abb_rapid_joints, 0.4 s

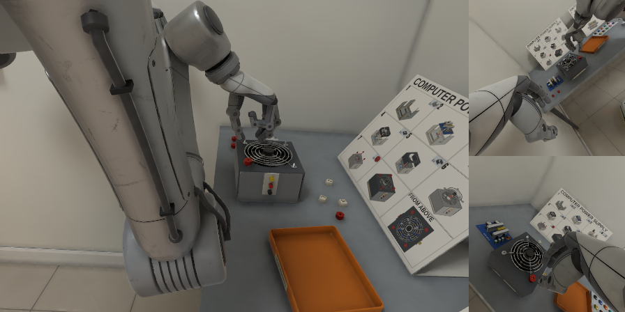R joints 9 7 -44 121 -31 -113 69, 467 -131 165, 4 -3 -100, 80 -60 4, 25, tips 15 30 134, 26 71 135, 6 71 135, -11 43 71. L joints 15 39 -4 133 65 -94 -9, 502 258 270, 0 -1 -100, -56 83 0, 49, tips 13 -18 134, 25 -84 135, 6 -84 135, -11 -84 131. Torso joints 849. Base. Camera -1 -447 438, 69 52 -50, 63 -77 7
T_ROB_R: MoveAbsJ [8.7,6.9,-44.3,120.8,-31.3,-113.4,69.0], vmax, fine, tool0;
T_ROB_R: g_MoveTo 24.7;
T_ROB_R: Set_thumb [15.2,30.3,134.0];
T_ROB_R: Set_index [25.7,71.1,135.4];
T_ROB_R: Set_middle [6.5,71.4,135.4];
T_ROB_R: Set_ring [-10.6,43.3,71.1];
T_ROB_L: MoveAbsJ [14.7,39.4,-4.2,133.2,64.9,-94.1,-9.3], vmax, fine, tool0;
T_ROB_L: g_MoveTo 49.2;
T_ROB_L: Set_thumb [13.3,-18.5,134.0];
T_ROB_L: Set_index [24.8,-83.9,135.5];
T_ROB_L: Set_middle [6.4,-83.8,135.2];
T_ROB_L: Set_ring [-11.3,-84.4,131.3];
Set_torso [848.8];
Set_base [0.0,0.0,0.0];

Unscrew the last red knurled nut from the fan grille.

T_ROB_R: MoveAbsJ [6.8,7.5,-44.7,118.2,-31.4,-109.5,70.9], vmax, fine, tool0;
T_ROB_R: g_MoveTo 24.6;
T_ROB_R: Set_thumb [15.3,29.5,133.9];
T_ROB_R: Set_index [25.6,71.5,135.5];
T_ROB_R: Set_middle [6.5,72.1,135.0];
T_ROB_R: Set_ring [-10.6,43.2,71.1];
T_ROB_L: g_MoveTo 49.4;
T_ROB_L: Set_thumb [13.1,-18.2,134.0];
T_ROB_L: Set_index [24.7,-83.9,135.2];
T_ROB_L: Set_middle [6.8,-83.8,135.3];
T_ROB_L: Set_ring [-11.3,-83.9,131.3];
